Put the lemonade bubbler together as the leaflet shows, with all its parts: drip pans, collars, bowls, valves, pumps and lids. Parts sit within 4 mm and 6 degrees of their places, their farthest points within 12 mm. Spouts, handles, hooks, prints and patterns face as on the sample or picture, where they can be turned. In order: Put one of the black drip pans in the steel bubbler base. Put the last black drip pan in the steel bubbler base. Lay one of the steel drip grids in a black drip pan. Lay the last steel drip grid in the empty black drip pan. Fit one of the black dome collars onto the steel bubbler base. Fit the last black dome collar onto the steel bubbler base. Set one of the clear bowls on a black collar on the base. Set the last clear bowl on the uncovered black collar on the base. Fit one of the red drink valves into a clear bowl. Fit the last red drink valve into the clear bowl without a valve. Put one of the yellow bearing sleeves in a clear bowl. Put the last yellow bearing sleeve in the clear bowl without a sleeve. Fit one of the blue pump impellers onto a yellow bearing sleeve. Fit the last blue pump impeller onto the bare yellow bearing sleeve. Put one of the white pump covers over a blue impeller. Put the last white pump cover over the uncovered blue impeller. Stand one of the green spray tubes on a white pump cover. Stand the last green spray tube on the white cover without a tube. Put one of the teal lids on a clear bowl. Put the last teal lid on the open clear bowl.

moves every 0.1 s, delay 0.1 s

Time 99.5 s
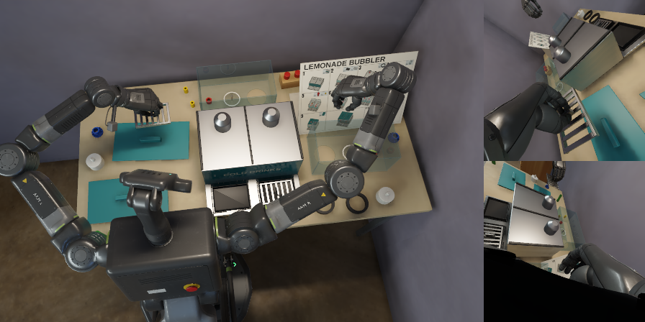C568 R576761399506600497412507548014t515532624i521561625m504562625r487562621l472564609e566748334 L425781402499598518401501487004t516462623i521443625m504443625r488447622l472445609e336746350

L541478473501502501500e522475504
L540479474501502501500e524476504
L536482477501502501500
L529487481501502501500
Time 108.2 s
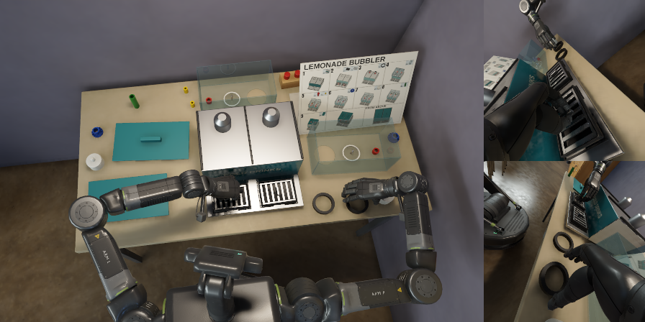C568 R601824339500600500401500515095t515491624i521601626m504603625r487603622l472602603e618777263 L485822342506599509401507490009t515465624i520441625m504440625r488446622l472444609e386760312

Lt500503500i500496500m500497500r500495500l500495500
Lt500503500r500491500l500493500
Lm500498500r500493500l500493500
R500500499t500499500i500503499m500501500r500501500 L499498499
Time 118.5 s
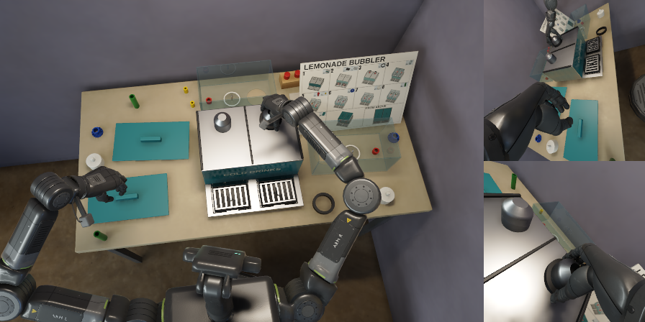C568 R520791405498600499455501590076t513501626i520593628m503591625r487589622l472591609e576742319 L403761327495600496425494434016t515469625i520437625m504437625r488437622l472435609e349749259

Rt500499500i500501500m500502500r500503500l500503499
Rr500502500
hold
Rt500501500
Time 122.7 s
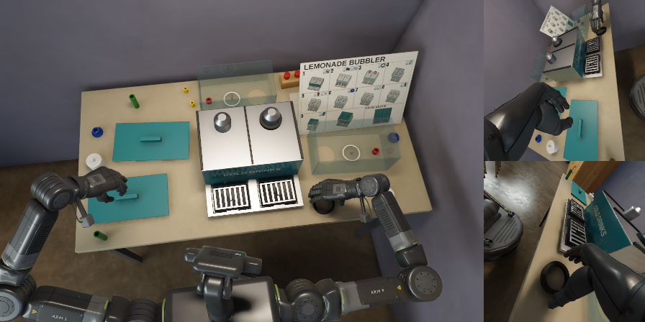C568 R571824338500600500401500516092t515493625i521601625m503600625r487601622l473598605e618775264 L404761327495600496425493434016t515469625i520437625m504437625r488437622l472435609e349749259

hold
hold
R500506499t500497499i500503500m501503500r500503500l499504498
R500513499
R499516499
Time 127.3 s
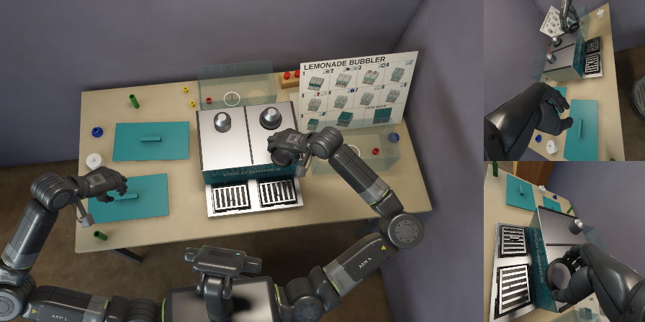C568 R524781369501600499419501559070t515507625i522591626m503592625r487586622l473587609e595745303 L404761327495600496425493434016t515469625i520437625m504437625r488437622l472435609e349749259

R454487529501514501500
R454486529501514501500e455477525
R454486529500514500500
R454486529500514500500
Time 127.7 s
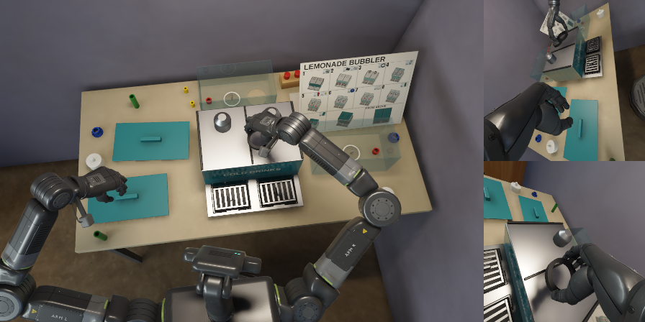C568 R505776382500600499433501574070t515507625i522591626m503592625r487586622l473587609e577736315 L404761327495600496425493434016t515469625i520437625m504437625r488437622l472435609e349749259

R454489529501514500500
R456492528501513500500e443490517
R461496525501512500500
R468500521501510500500
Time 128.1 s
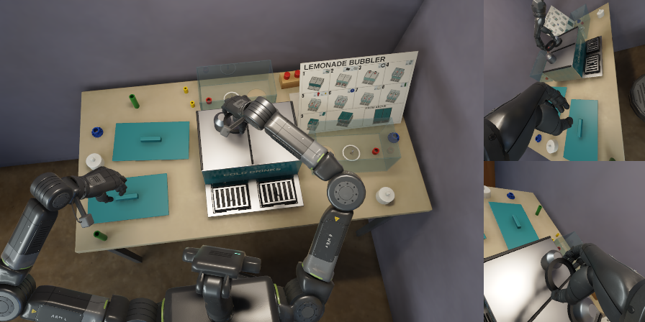C568 R483772396500600499450501587070t515507625i522591626m503592625r487586622l473587609e554732322 L403761327495600496425494434016t515469625i520437625m504437625r488437622l472435609e349748258

R482506513501506500500
R494508505
R501505501
hold
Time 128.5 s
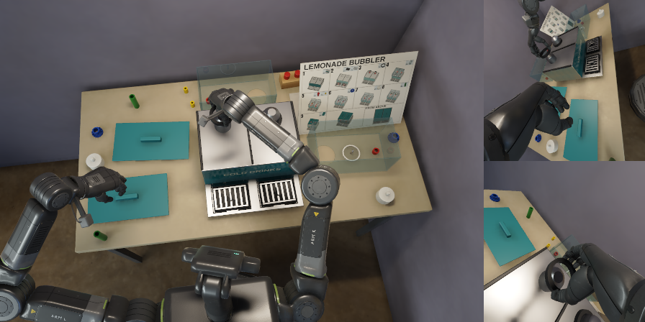C568 R478774400500600500455500589070t515507625i522591626m503592625r487586622l473587609e547733325 L403761327495600496425494434016t515469625i520437625m504437625r488437622l472435609e349748259

R501499499500501500500
hold
hold
hold
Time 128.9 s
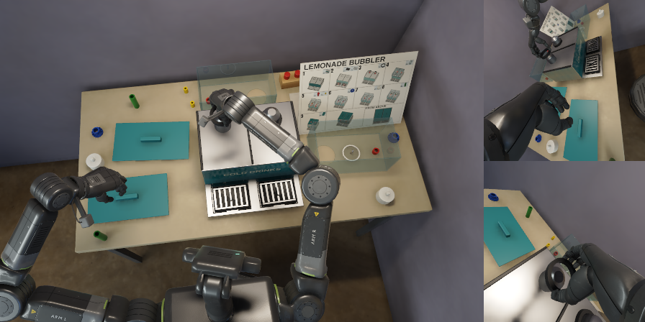C568 R478775400500600500456500590070t515507625i522591626m503592625r487586622l473587609e547733325 L403761327495600496425494434016t515469625i520437625m504437625r488437622l472435609e349749258

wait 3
R502499498
Ri497467495m502479497r502493499
hold
R502498499
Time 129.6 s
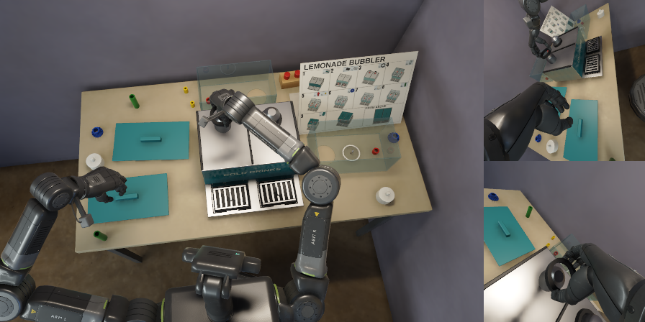C568 R478775400500600500456500590070t515506625i521591625m504591625r487585622l473587609e547733324 L403761327495600496425494434016t515469625i520437625m504437625r488437622l472435609e349749258

hold
hold
R501505499
R501512499
R501514499
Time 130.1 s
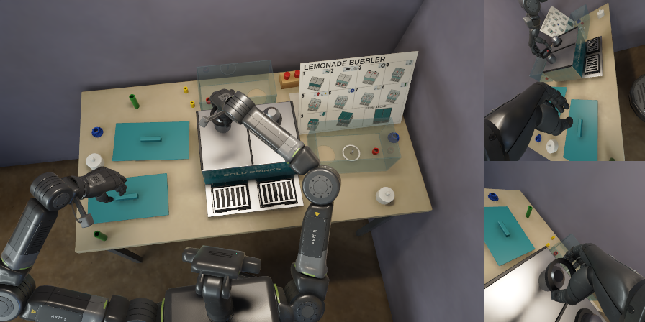C568 R478776400500600500456500590070t515506625i521590625m504591625r487585622l473587609e548734325 L403761327495600496425494434016t515469625i520437625m504437625r488437622l472435609e349749258

R501511499
R501508498
R501506498e500501500
R501507499e498501501
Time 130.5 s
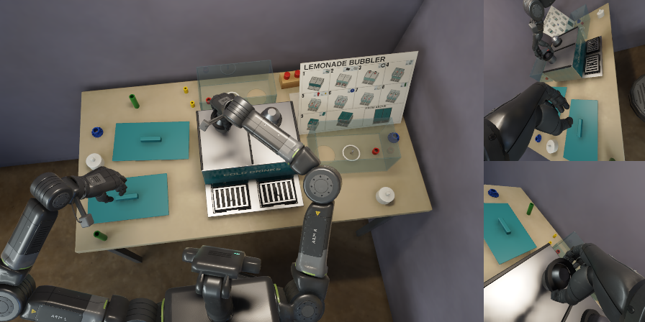C568 R478780400500600500456500590070t514506625i521590625m504591625r487585621l473587609e549735325 L403761327495600496425494434016t515469625i520437625m504437625r488437622l472435609e349749259

R501511499e499504502
R501516499e500506503
R502522499e501508504
R502525498e502508504
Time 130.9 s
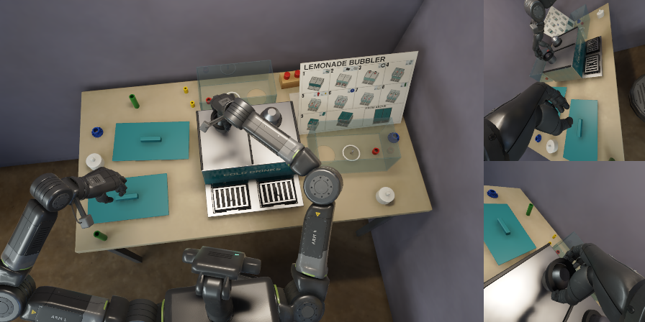C568 R478783400499600501456499590070t514506625i520590625m504591625r487585621l473587609e549735325 L403761327495600496425494434016t515469625i520437625m504437625r488437622l472435609e349749259

R502526498e501508504
R502525498
R502525498
R502524498
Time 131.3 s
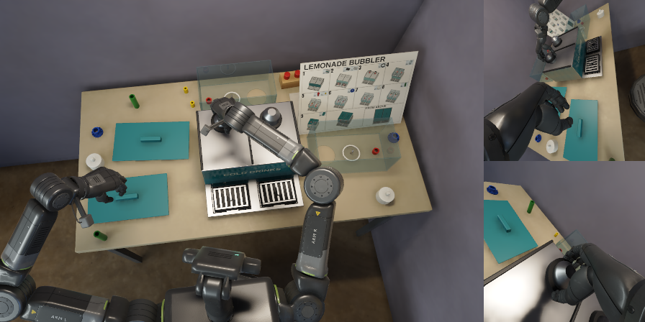C568 R478789400499600501456499590070t514506625i520590625m504591625r487585621l473587609e550737326 L403761327495600496425494434016t515469625i520437625m504437625r488437622l472435609e349749259

R502522498
R502517498
Rt506555484i500469497m500482498r500492500
hold
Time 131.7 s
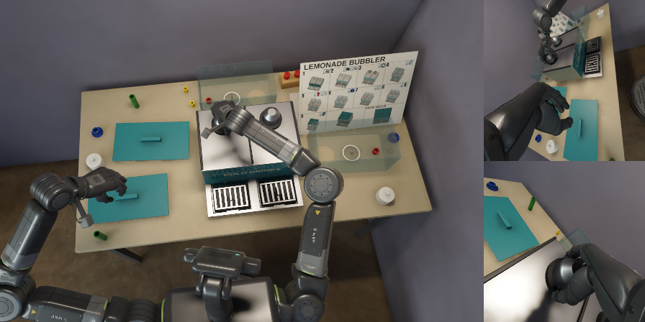C568 R478792400499600501456499590070t514506625i521590625m504591625r487585621l473587609e550739327 L403761327495600496425494434016t515469625i520437625m504437625r488437622l472435609e349749259

hold
R502505498
R502500498t503543491i499477499m501486499r501494500
R502499498t501515500i499492501m500495500r500498500
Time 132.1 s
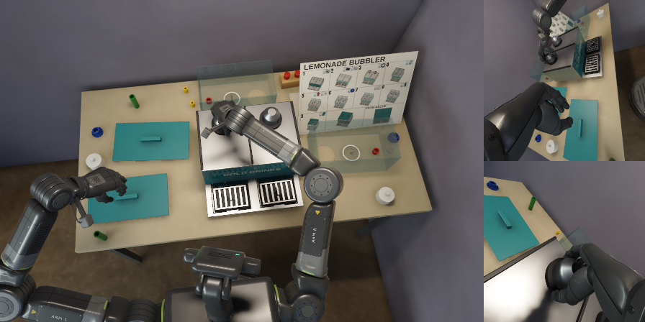C568 R478792400500600500456500590070t515506625i522591625m504591625r487585622l473587609e550739327 L403761327495600496425493434016t515469625i520437625m504437625r488437622l472435609e349749259

Rt500499500i500501500m500501500r500501500
Rt500499500r500501500l500502500
Rt500498500i500501500m500501500r500502500l500503500
Rt500498500i500501500m500501500r500502500l501501500
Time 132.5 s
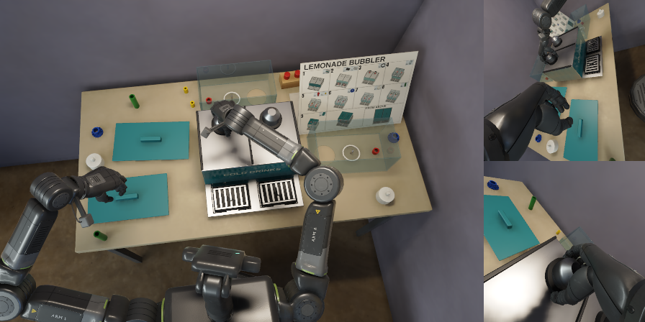C568 R478792400500600500456500590076t515503625i522594625m503594625r487588622l473590609e550738327 L403761327495600496425494434016t515469625i520437625m504437625r488437622l472435609e349749259

Rt500495499i500504500m500505500r500505500l500503499
Rt500490499i499510500m500511500r501510500l499508497
Rt500488499i499509500m500513500r501512500l499511495
Ri499507499m501507500r501510500l500509496
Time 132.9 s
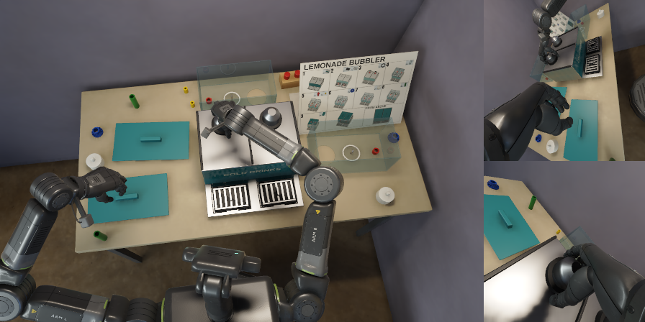C568 R479792399500600500456500590096t515491624i521604625m503606625r487599622l472598606e550738327 L403761327495600496425494434016t515469625i520437625m504437625r488437622l472435609e349749259

Rt500497500i500501500
Rt500501500i500499500m500498500
Ri500497501m500497500
Rm500496500
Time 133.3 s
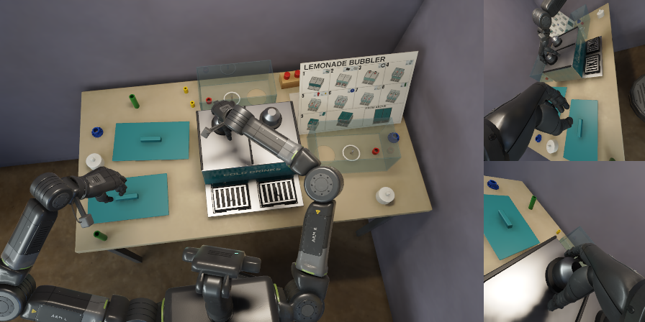C568 R479792399500600500456500590096t515491624i521603625m504605625r488603622l472602604e550738327 L403761327495600496425494434016t515469625i520437625m504437625r488437622l472435609e349749259

hold
hold
R501491500
R501480500
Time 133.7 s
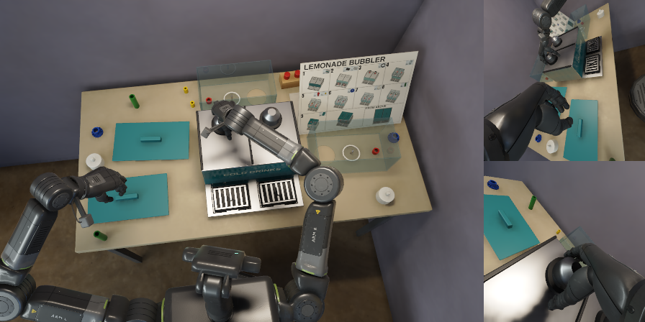C568 R479789400500600500456500590096t515491624i521602625m504603625r488603622l472602604e550738327 L403761327495600496425494434016t515469625i520437625m504437625r488437622l472435609e349749259

R501467499e493489496
R500461498e491487495
R500466498e493491496
R501477499e494495498
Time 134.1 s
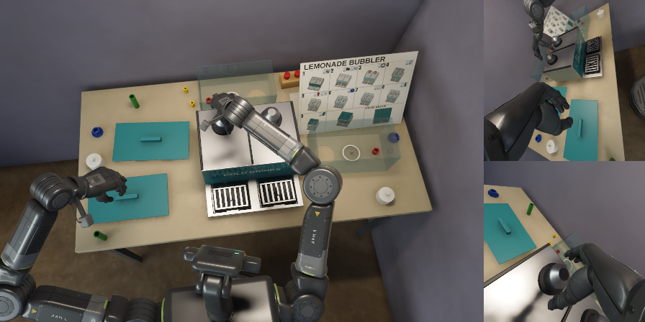C568 R478776399500600500456500590096t515491624i521602625m504603625r488603622l472602604e548733324 L403761327495600496425494434016t515469625i520437625m504437625r488437622l472435609e349749259

R502490500
hold
hold
hold
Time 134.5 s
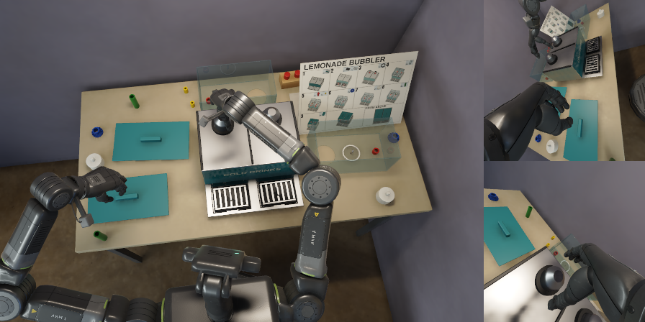C568 R478774400500600500456500590096t515491624i521602625m504603625r488603622l472602604e547733324 L403761327495600496425494434016t515469625i520437625m504437625r488437622l472435609e349749259

hold
R501499499i500501500r500499500
Rt500498500i501502499m501501500r500480499l500492504
Rt500497500i502503499m501502500r501450484l503464504
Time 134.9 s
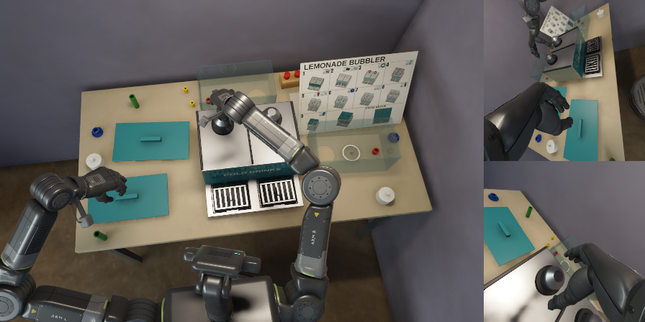C568 R478774400500600500456500590096t514490624i521601626m505603625r488589622l473596606e547733324 L403761327495600496425494434016t515469625i520437625m504437625r488437622l472435609e349749259

Rt501497499i503504499m502503500r502443459l507441485
Rm501503500r502463448l506449456
Rm501502500l504478457
hold
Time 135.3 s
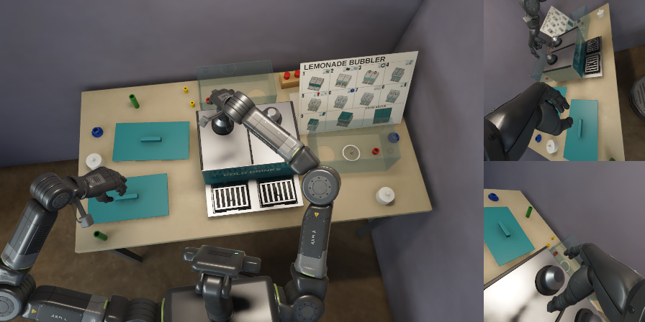C568 R478774400500600500456500590096t515488623i524606624m506606625r490540570l479538569e547733324 L403761327495600496425494434016t515469625i520437625m504437625r488437622l472435609e349749259

Rr500501496l500501491
Rr500500498l500501497
R503496498500499500500t499511502i500496501m500496500r500500499l500500497
R506491495t499516502i500490501m500490500
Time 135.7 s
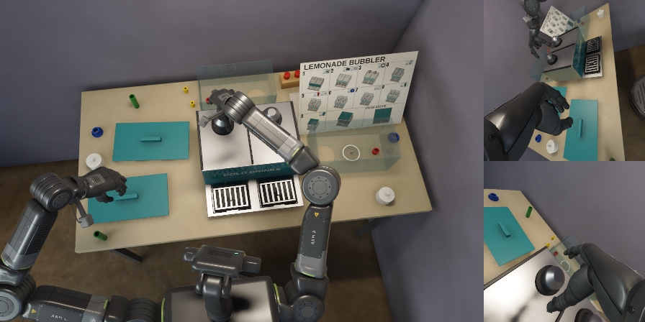C568 R479774399501600500455501589095t515494624i524603625m506604625r490540566l478539561e547733324 L403761327495600496425494434016t515469625i520437625m504437625r488437622l472435609e349749259

R513488488500497500500t500516501i500487501m500488500
R526490476499493500500t500512500i500488500m500488500
R537493466499489499500t500511500i500489500m500488500
R542495461499488499500t500513500i500489500m500488500e552499481
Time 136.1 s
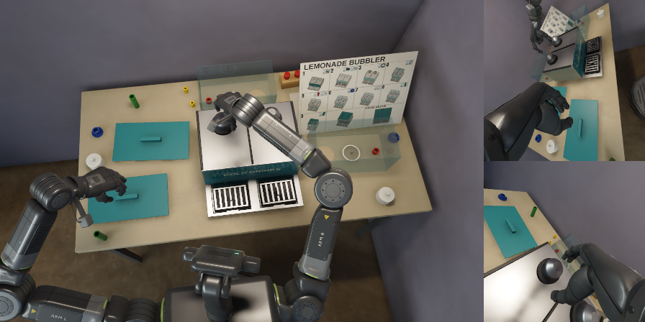C568 R490770389502600499445502584061t515511625i524586626m506587625r490540566l478539560e560731320 L403761327495600496425494434016t515469625i520437625m504437625r488437622l472435609e349749259

R543495460499488499500t500514500i500489500m500488500e551502478
R542495460498488499500t500510500i500489500m500488500e548506477
R542496461498488499500t500502500i500489500m500489500e546512477
R542495461498487499500t500502500i500494500m500495500e543513475
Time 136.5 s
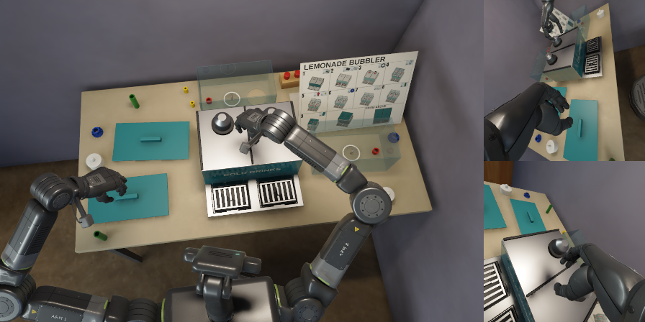C568 R505769374503600499434503575037t515522625i524574626m506574625r490540566l478539560e581733309 L403761327495600496425494434016t515469625i520437625m504437625r488437622l472435609e349749259

R543496460498487499500t500501500e540515474
R543495460499488499500t501513497i499494498m500495498r500500498l501500498e538517472
R542495460499488499500t500501500i500498500m500499500r500501500l501500500e535519472
R542496460498487499500i500501500m500499500r500500501
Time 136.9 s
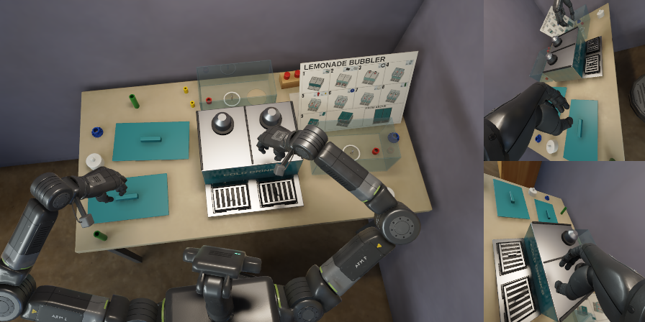C568 R524767355504600498420505560027t515527624i524569625m506570625r490540565l479539559e598740297 L404761327495600496425494434016t515469625i520437625m504437625r488437622l472435609e349749259

R540496462498488499500m500501501r500500501
R536497466498490499500i500501500e522525480
R528499474499492499500
R516504485499495499500
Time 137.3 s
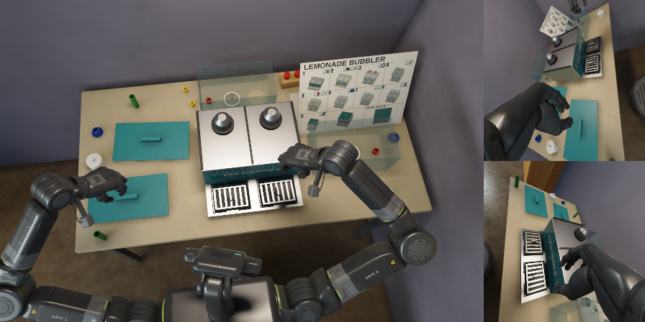C568 R538767343506600498413506549032t515523625i524570625m506571625r490540566l479539560e607750288 L404761327495600496425493434016t515469625i520437625m504437625r488437622l472435609e349749259

R506505494499498499500
R502504497
hold
hold
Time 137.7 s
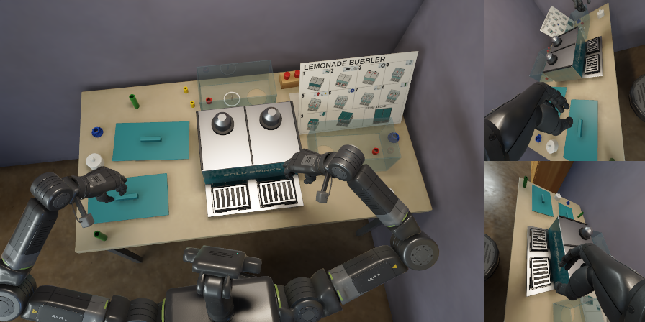C568 R538769342506600497412507548032t515523625i524570625m506571625r490540566l479539560e609752286 L404761327495600496425493434016t515469625i520437625m504437625r488437622l472435609e349749259

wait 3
R499499500
hold
R499499499
hold
hold
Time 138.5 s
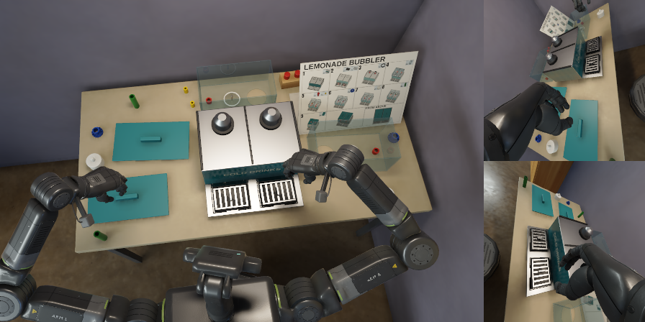C568 R538769342506600497412507548032t515523625i524570625m506571625r490540566l479539560e608752287 L404761327495600496425493434016t515469625i520437625m504437625r488437622l472435609e349749259

hold
B502500500
B509498500
B521495500
B534492500
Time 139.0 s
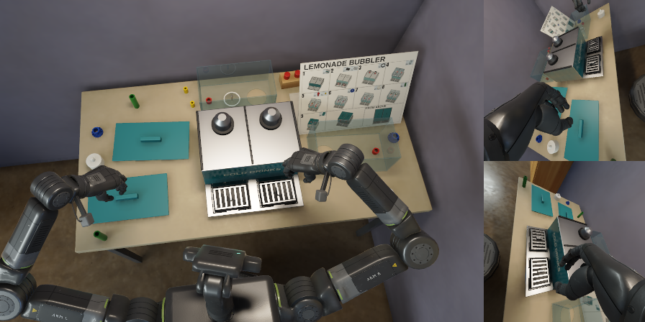C568 R538768345506600497412507548032t515523625i524570625m506571625r490540566l479539560e609751291 L404760330495600496425494434016t515469625i520437625m504437625r488437622l472435609e350749263

B544490500
B551489501
B554489501
B556488500
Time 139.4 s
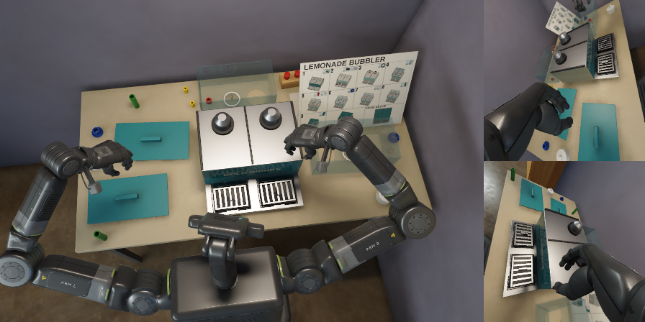C568 R541769372506600497412507548032t515523625i524570625m506571625r490540566l479539560e611752313 L406761356495600496425493434016t515469625i520437625m504437625r488437622l472435609e352749285

R500499499 B553488500
B549489500
B542491500
L500498496500500500500 B533493500
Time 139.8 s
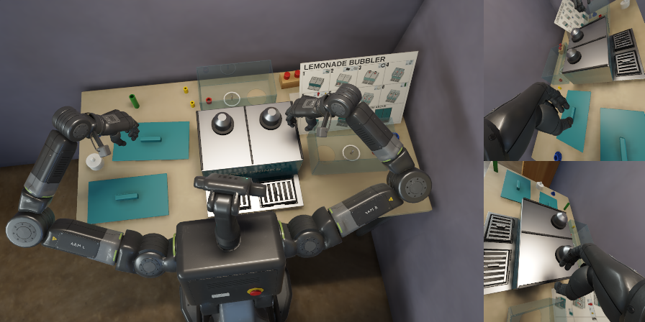C568 R543769393506600496412507548032t515523625i524570625m506571625r490540566l479539560e613752335 L409761378495600495425493434016t515469625i520437625m504437625r488437622l472435609e354749307

B520496501
hold
hold
hold
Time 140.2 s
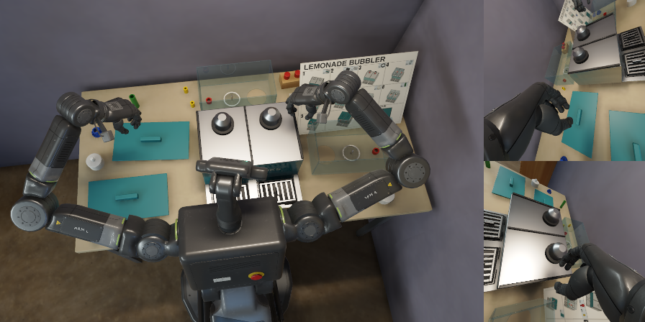C568 R543768396506600497412507548032t515523625i524570625m506571625r490540566l479539560e614752340 L409761380495600495425493434016t515469625i520437625m504437625r488437622l472435609e355749312

hold
hold
hold
hold
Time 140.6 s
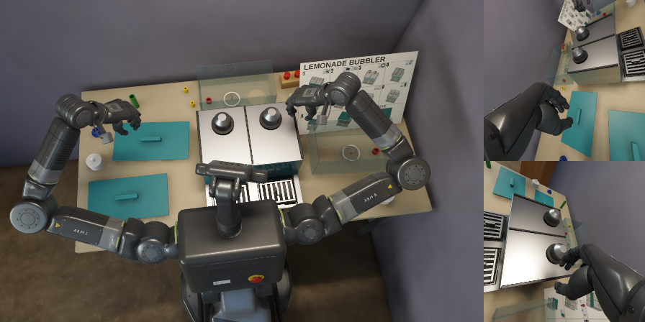C568 R543769396506600496412507548032t515523625i524570625m506571625r490540566l479539560e613752341 L409761380495600495425493434016t515469625i520437625m504437625r488437622l472435609e355749312

hold
hold
hold
hold
R499494502500503500500 L500493502500497500500t500505500i501495500m500495500r500495500l500495500
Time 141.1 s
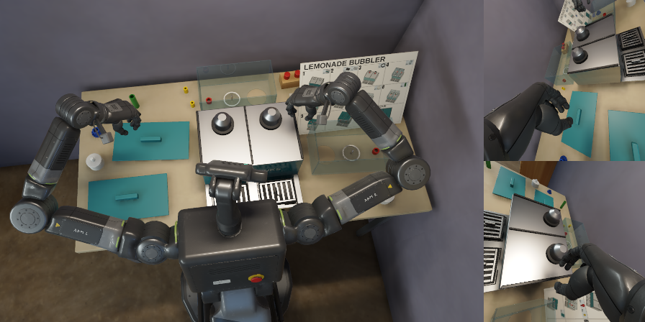C568 R543769396506600497412507548032t515523625i524570625m506571625r490540566l479539560e613752341 L409761380495600495425493434016t515469625i520437625m504437625r488437622l472435609e355749312

R498489505499507500500 L500488506500493500500t500506500i501494500
R497490509499512499500 L500489511500488500500m500496500l500496500
R496495512498517499500 L500495516500483500500i500498500l500498500e505494511
R496498514498519499500 L500498519500481501500e505495512
